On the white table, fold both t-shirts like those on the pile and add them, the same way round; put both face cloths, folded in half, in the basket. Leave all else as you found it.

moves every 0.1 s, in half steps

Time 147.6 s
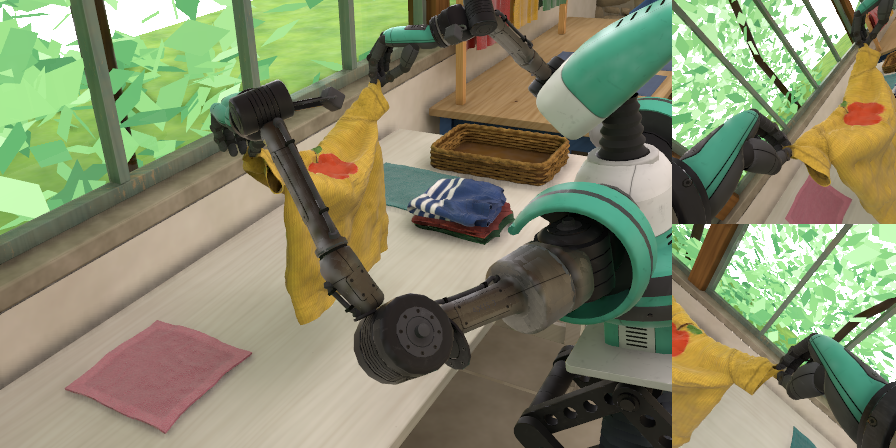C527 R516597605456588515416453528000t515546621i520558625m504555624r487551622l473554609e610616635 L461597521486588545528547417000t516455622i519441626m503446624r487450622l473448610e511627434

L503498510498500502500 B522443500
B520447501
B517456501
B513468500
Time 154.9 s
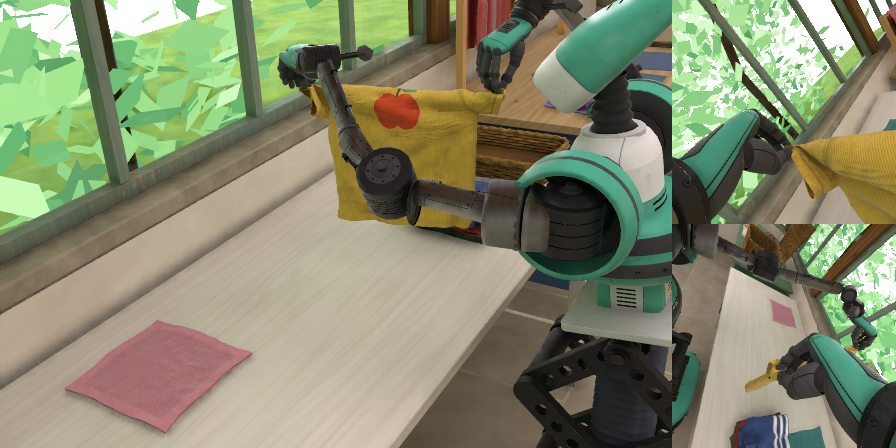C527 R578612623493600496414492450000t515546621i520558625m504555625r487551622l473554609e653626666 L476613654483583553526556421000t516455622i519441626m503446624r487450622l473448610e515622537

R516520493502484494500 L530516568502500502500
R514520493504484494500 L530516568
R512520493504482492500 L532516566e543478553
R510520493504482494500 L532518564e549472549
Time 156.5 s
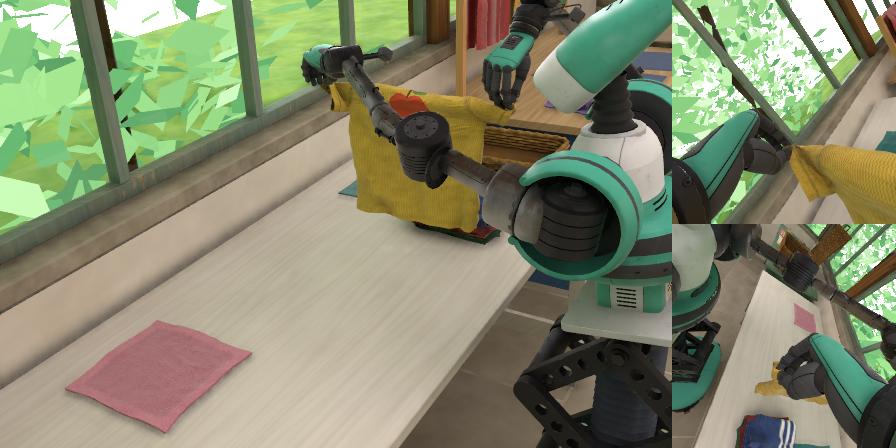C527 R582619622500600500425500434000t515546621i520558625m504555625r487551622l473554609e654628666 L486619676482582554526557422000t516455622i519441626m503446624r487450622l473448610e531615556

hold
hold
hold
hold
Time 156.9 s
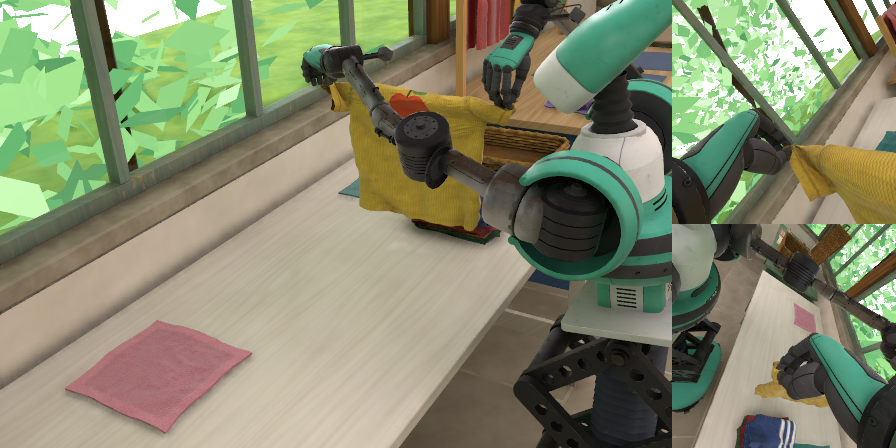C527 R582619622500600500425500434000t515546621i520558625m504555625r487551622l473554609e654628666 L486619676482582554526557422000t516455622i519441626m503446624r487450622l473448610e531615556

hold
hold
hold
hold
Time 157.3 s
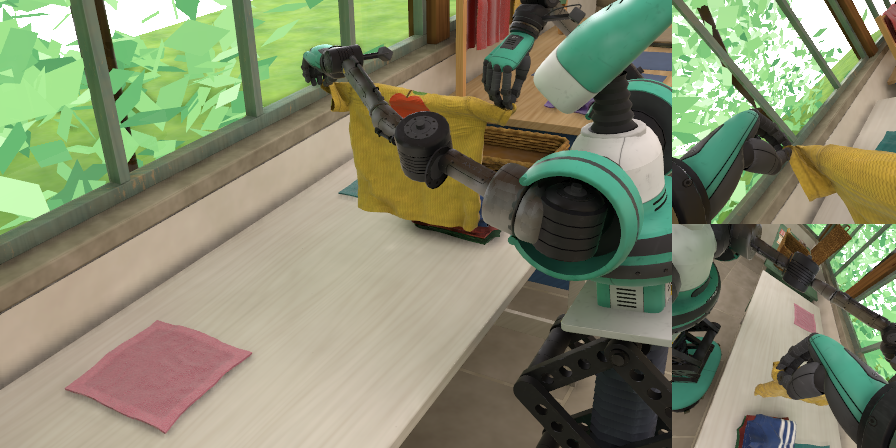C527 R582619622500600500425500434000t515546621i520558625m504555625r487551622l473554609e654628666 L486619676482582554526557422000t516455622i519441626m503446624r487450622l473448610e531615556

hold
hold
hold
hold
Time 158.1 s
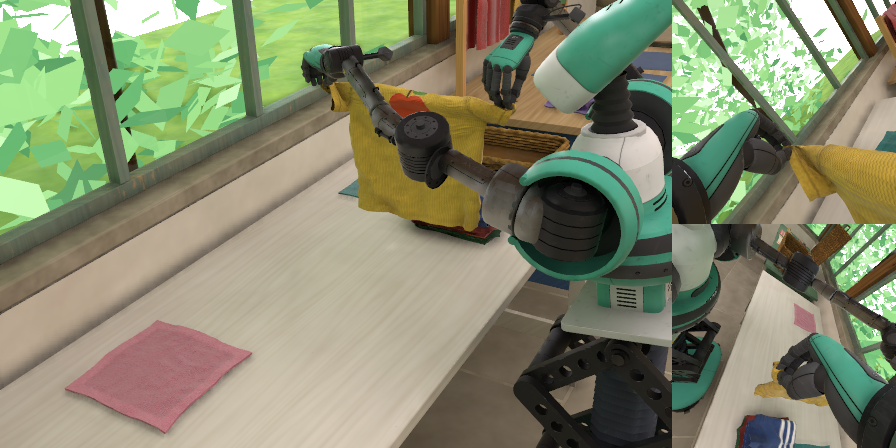C527 R582619622500600500425500434000t515546621i520558625m504555625r487551622l473554609e654628666 L486619676482582554526557422000t516455622i519441626m503446624r487450622l473448610e531615556

R495532488500494500500 L498532496500496500500
R489550481498492502500 L495554490500494500500
R485558477498490502500 L491562485e464532466
R484560471496488504500 L487564481500494500500e466530466
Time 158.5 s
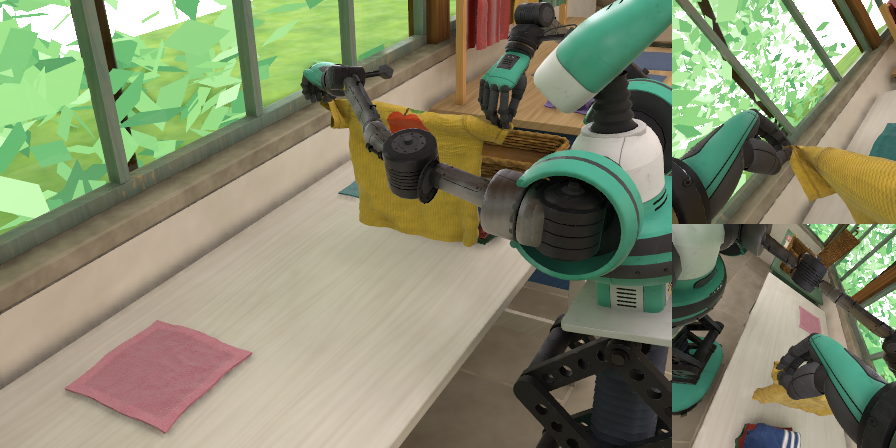C527 R580630618499600499429498430000t515546621i520558625m504555625r487551622l473554609e657629665 L485630674480582554528557423000t516455622i519441626m503446624r487450622l473448610e525620551

R482556467496488504500 L487558479500494500500e470524468
R480552465498490504500 L484554475500494500500
R476546460498492502500 L478546471498492498500
R473542454498494502500 L474542462496492498500
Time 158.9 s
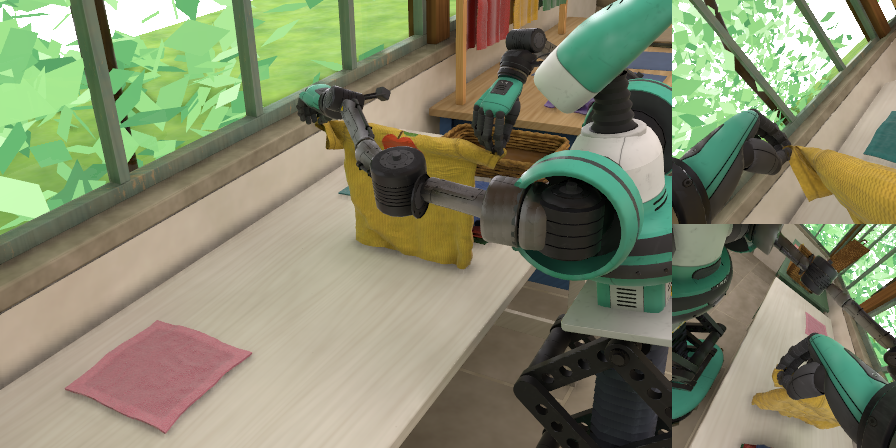C527 R575640610497600497434496425000t515546621i520558625m504555625r487551622l473554609e656633665 L481641669478583552533556424000t516455622i519441626m503446624r487450622l473448610e519625544

R471538450496494502500 L471540456496492498500
R469536448498494502500e450520505 L467538450498492498500
R467534446498494504500e444524503 L467536448498492498500
R465534444498494504500e440528500 L465536448496492500500
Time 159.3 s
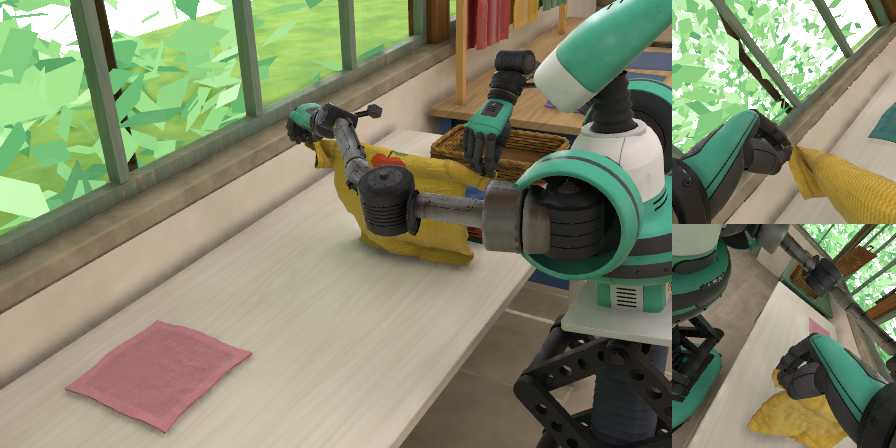C527 R568648600496600495437494422000t515546621i520558625m504555625r487551622l473554609e646638666 L474649659476584549537555425000t516455622i519441626m503446624r487450622l473448610e514630535

R465536444496494502500e440530498 L465538450496492500500
R467536448496494502500e444528495 L467538452496492498500
R469538450498494504500 L469542454496494498500
R471540450498498504500 L471542456496494498500
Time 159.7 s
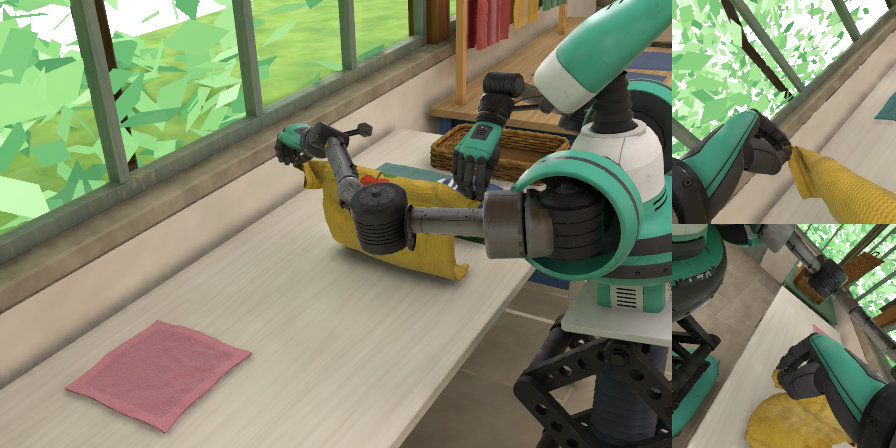C527 R562655590495600493441491420000t515546621i520558625m504555625r487551622l473554609e634644665 L467657649474585546541552426000t516455622i519441626m503446624r487450622l473448610e510634527

R471542452496500504500 L473542458498494498500
R473544454496500504500 L473542458498494498500
R473546454496500504500 L473542458496494498500
R471546454496500504500 L471544458496494498500
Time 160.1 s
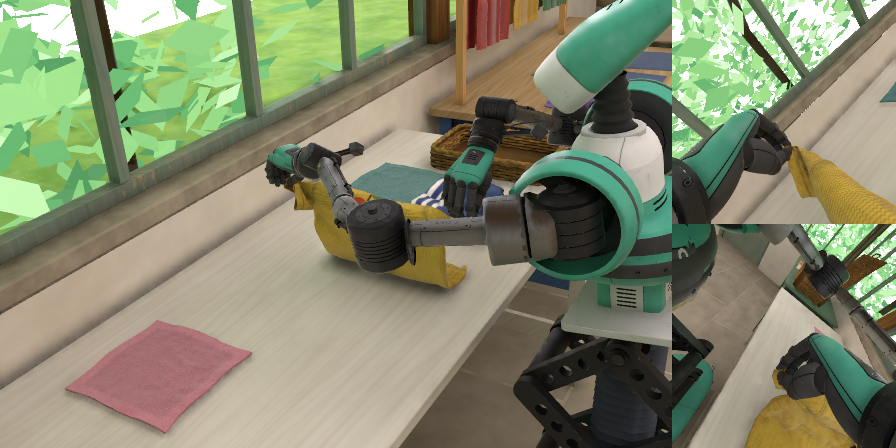C527 R556665580493599490441488420000t515546621i520558625m503555625r487551622l473554609e626650662 L462666640474587543546550426000t516455622i519441626m503446624r487450622l473448610e509638520

R471546454 L471544458498494500500
R473546454496500504500 L473544458498494500500e496512470
R473548456 L473542458496494498500
R473548456496500504500 L473544458496494498500
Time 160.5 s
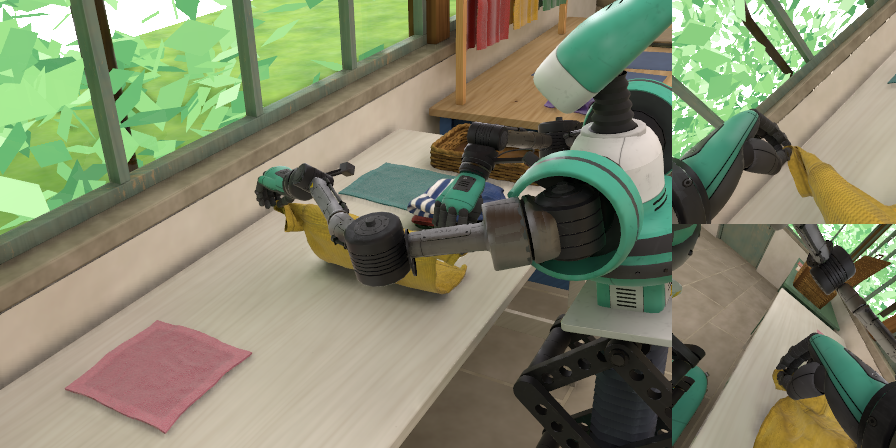C527 R550674571491599488441485420000t515546621i520558625m503555625r487551622l473554609e620657658 L456675631473588540549548427000t516455622i519441626m503446624r487450622l473448610e508641514

R473548456 L475546458498494498500
R473548456496502502500 L473546458498494498500
R473548456498502502500 L472546460498492498500
R473548456 L472544460498492498500
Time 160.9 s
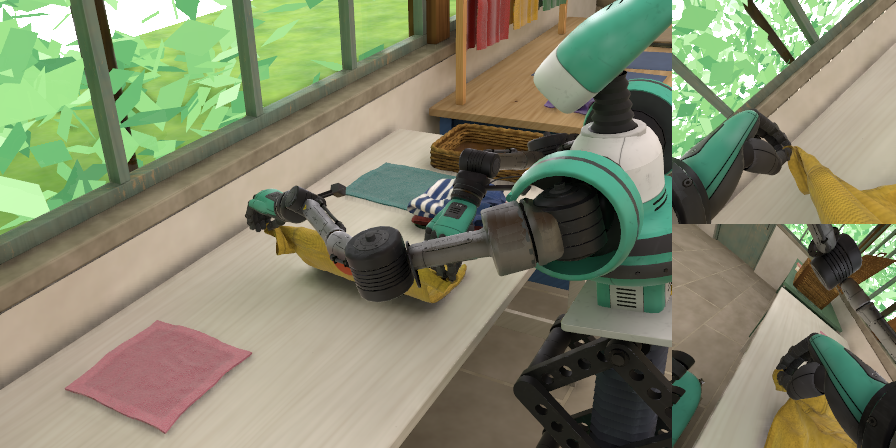C527 R544684562490599486441483421000t515546621i520558625m503555624r487551622l473554609e614663653 L450685623473589537553546429000t516455622i519441626m503446624r487450622l473448610e508645509

R473548456 L474546460498492498500
R473548456 L473546458498492498500
R473550456 L472548460496492498500
R473550456 L472546460498492500500
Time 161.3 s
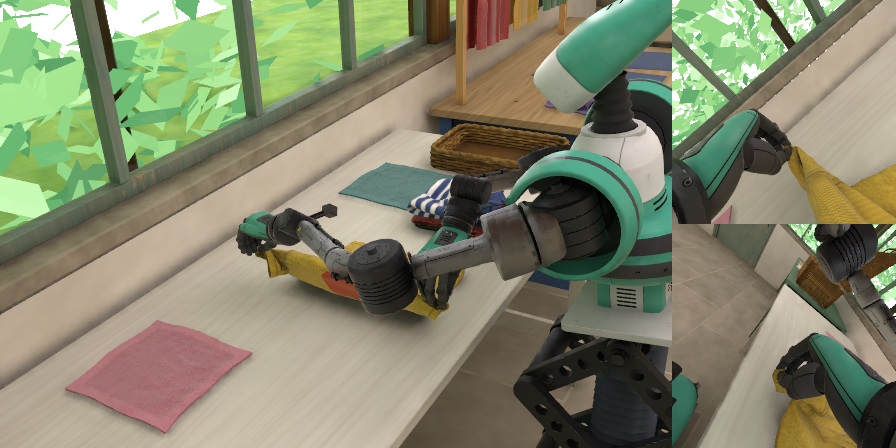C527 R538694554490599486441483421000t515546621i520558625m503555625r487551622l473554609e608669646 L445695614472590534557544431000t516455622i519441626m503446624r487450622l473448610e509649506

R473550456 L472546460498492500500
R475550458 L474548460498492498500
R474548460 L474544464498492498500
R480540467 L480538471
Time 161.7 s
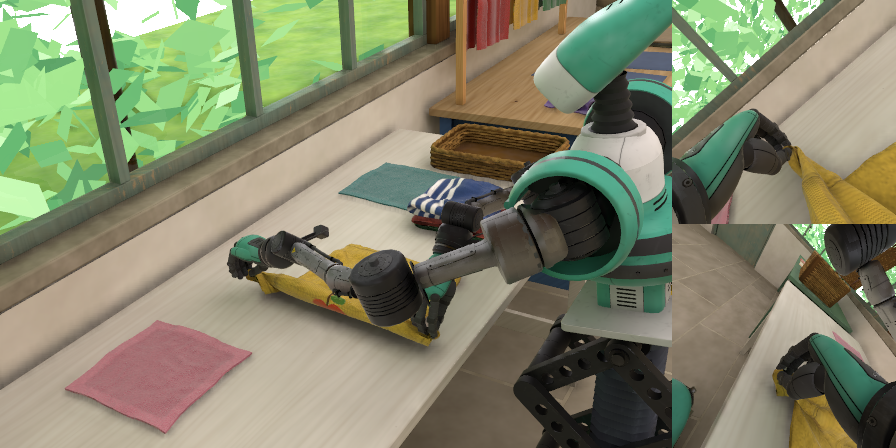C527 R533703546490599486441483421000t515546621i520558625m503555625r487551622l473554609e603673638 L440703607471590532561543433000t516455622i519441626m503446624r487450622l473448610e510652503

R486528475 L485526479498496500500
R493516488t504519491 L493512490
hold
L500498500
Rl500499500
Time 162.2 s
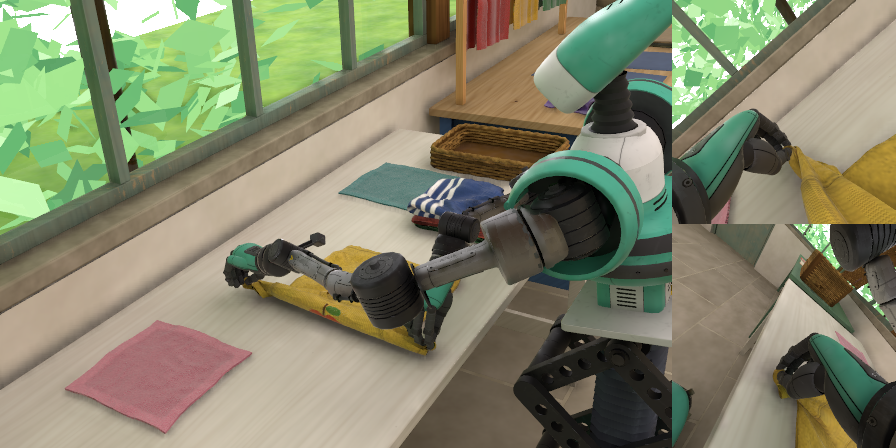C527 R531707543490598486441483421000t515547621i520559626m503555625r487551622l473554609e601675635 L438707604471591531562542434000t516455622i519441626m503446624r487450622l473448610e510653503

hold
Rt504519490i500482493
hold
Rt503514493i499485494m501495497r500501500l500501500 L500502502t502484492i501517494m501504498r500499500l500499500
R502502498t501502499i498493497m501499499r500504500l500504500 L498504502t501496499i502509497m501501500r500496500l500496500
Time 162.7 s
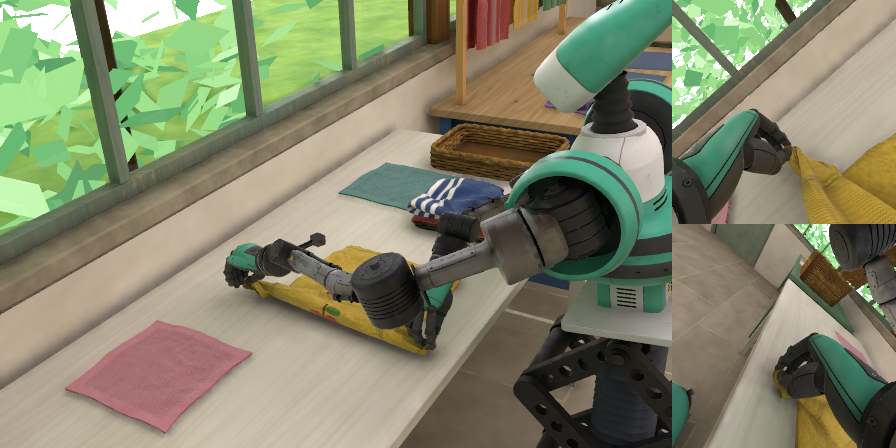C527 R531707543490598486441483421000t515547621i523557625m504555625r487551622l473553609e602675635 L438707604471591531562542434000t516455622i519441626m504446624r487450622l473448610e510654503

R502504498t500489503i498502500m500505501r500507500l500510500 L498506502t499510502i502500499m500494501r500493500l500491500
R502504498i499500500m500503501l500505500 L496504502t499509502i501502499m500497501l500495500
R502502498t501483503i500506500m500508501r500508500l500508500 L496504504t499514502i500495500m500491501r500492500l501495499
R502500498t500494501i500502500m500502500r500503500l500502500 L496500504t500506501i500498500m500498500r500496500l500497500
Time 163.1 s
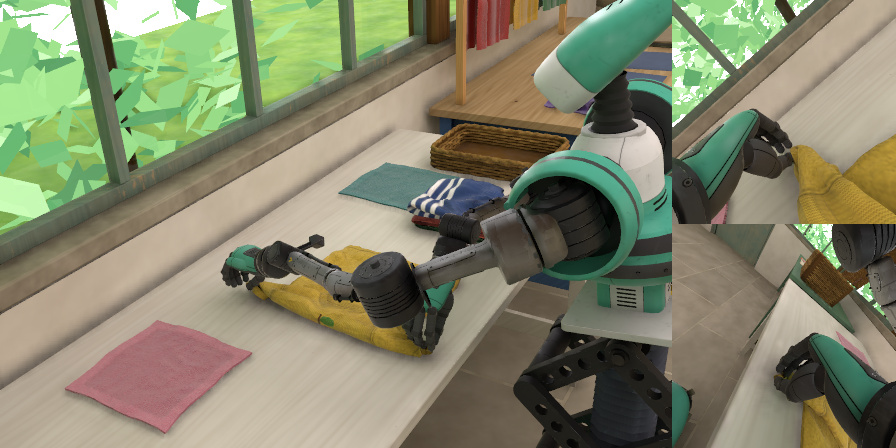C527 R532708543490598486441483421009t515535624i521559625m504560626r487559621l473561609e602675635 L437708605471591531562542434008t515465624i521442625m504441626r487442622l473441609e510654504

R504498498t500493500i500506500m500506500r500507500l500507500 L496498504t500507500i500493500m500494500r500492500l500493500
R504496498t500499500i500501500m500501500r500502500l500502500 L496494502t500501500i500499500m500499500r500498500l499496500
R504492498t500494500i500506500m500506500r500507500l500507500 L496492502t500505500i500494500m500494500r500493500l500492500e496488506
R504488498t500495500i500506500m500505500r500506500l500506500 L496488504t500506500i500494500m500494500r500494500l500493500
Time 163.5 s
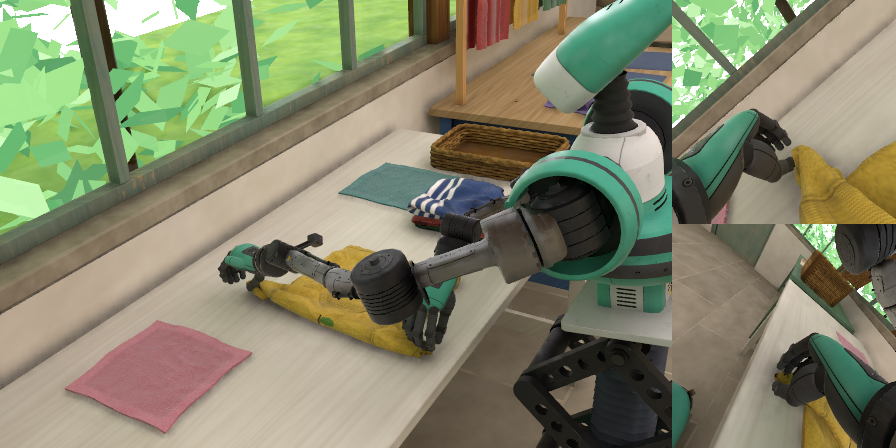C527 R532707542490598486441483421020t515529624i521564625m504565626r487564621l473567610e602675635 L437707605471591531562542434019t515470624i521437625m504436626r487436622l472434609e510653506

R504476498m500505500 L498482504
R502462502t500498500 L502476502498502498500
R500450504 L502466500494504496500
R500448508502500500500e481474511 L502456502494506494500
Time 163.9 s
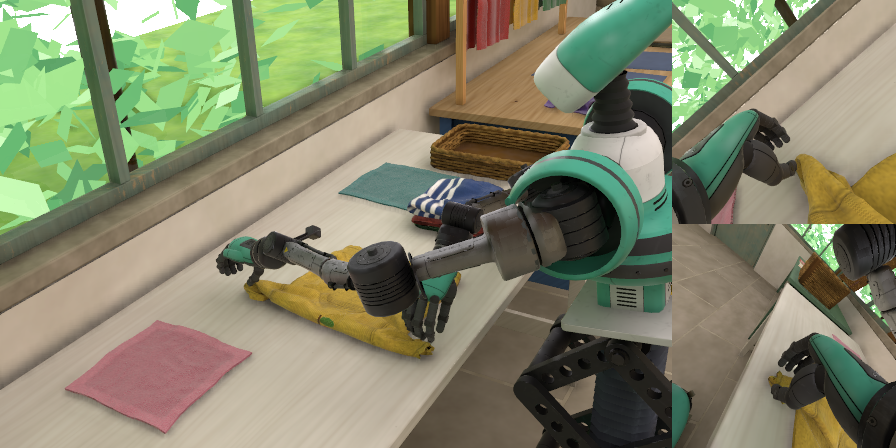C527 R533700543490598486441483421029t515525624i521569625m504569626r487570622l473572609e600673636 L436702606472591530562541433029t515476624i521431625m504431626r487431622l473429609e509648506

R499454516504502498500m500499500 L506458504492508494500
R499464524504504496500t500501500i500499500r500499500l500499500 L510462507492510494500t500499500i500501500m500501500
R498472532504506494500 L513468511492514496500
R498476540506506494500m500499500 L517470513492514496500r500501500l500501500
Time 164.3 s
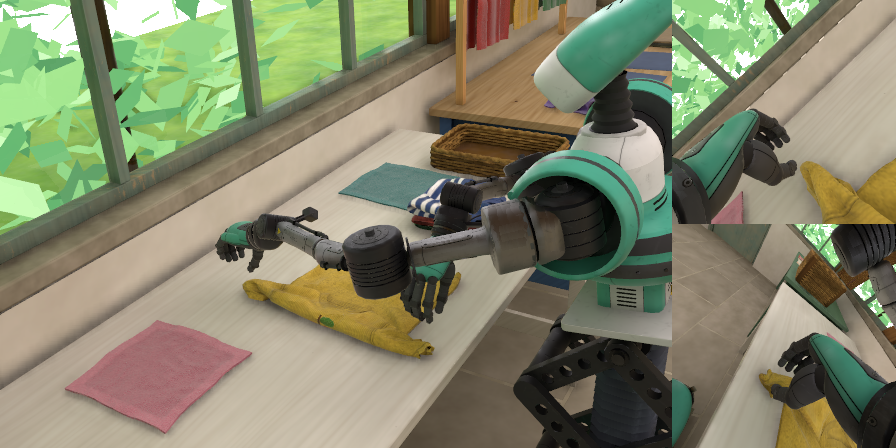C527 R533692547491599489439486422028t515525624i521568625m504569626r487569621l473571610e598669639 L438695607478594527559535427028t515475624i521432625m504432626r487431622l472429609e507641506

R497476550506506494500 L523472517492514496500
R496480560506506494500i500499500r500499500l500499500 L527472520492514494500t500499500i500501500m500501500
R496482570504506496500 L531474522492514494500t500497500i500502500r500501500l500501500
R495484576506506496500t500501500m500499500l500499500 L534476526492514496500t500499500i500501500e499480516
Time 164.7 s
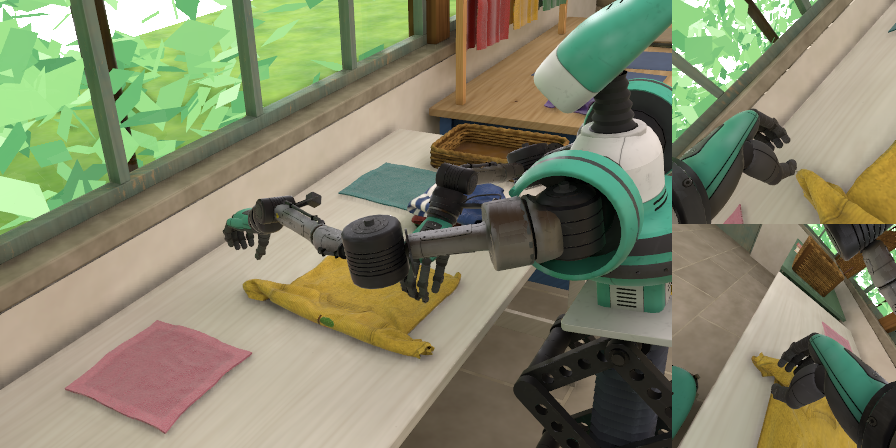C527 R532688559494600493435491425027t515526624i521567625m504568626r487568621l473570610e601665644 L443690611484596523552528419026t515474624i521433625m504432626r487432622l472430609e506638508

R495486584506506494500 L542480531492514496500
R494488594506506494500i500499500r500499500l500499500 L546480533492514496500m500501500r500501500l500501500
R496492604506506494500t500501500 L548486535490514493500
R495494608506506494500 L550488537492514496500
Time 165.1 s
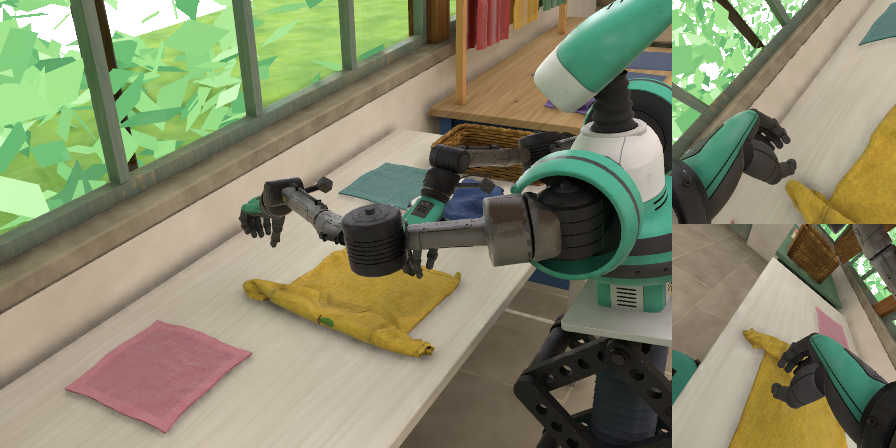C527 R531686578498600497431497427025t515527624i521567625m504567626r487567621l473569610e609660652 L452686617489598519545522413025t515473624i521433625m504433625r487433621l472431609e507635513

R494496594 L544494533494512496500t500499500
R496498572502502496500 L535498524494510498500
R498498540502502498500 L519498513
hold
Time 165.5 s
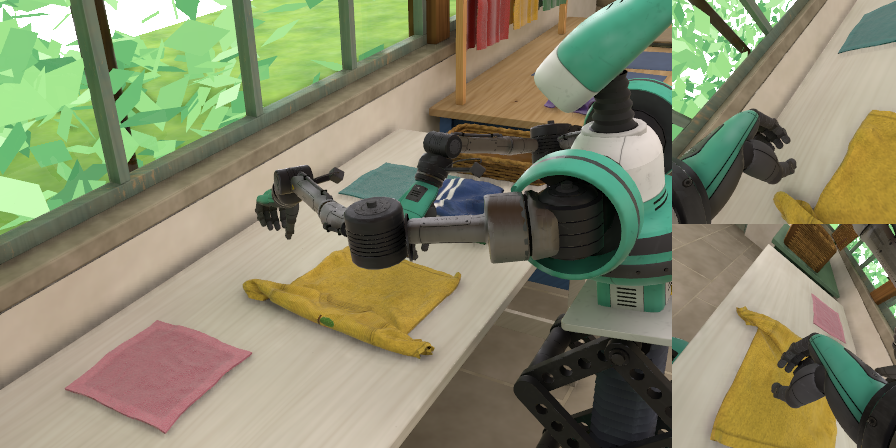C527 R531685594500600499430499429025t515527624i521566625m504567626r487567621l473569610e615657656 L460685622493598516539517410024t515473624i521433625m504434625r487433621l472431609e507635517

hold
hold
hold
R502500500 L500500500500500498500
